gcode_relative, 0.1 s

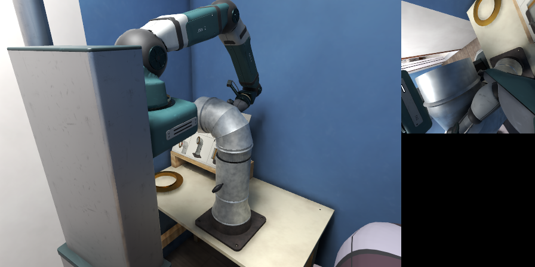R 401 -30 437, -98 -12 17, -20 30 -93, 96, tips 15 -16 120, 21 118 115, 5 116 119. Base. Camera -330 -401 707, 78 50 -37, 53 -85 -2

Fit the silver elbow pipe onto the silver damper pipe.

G91 G1 X0.4 Y0.1 Z-2.0
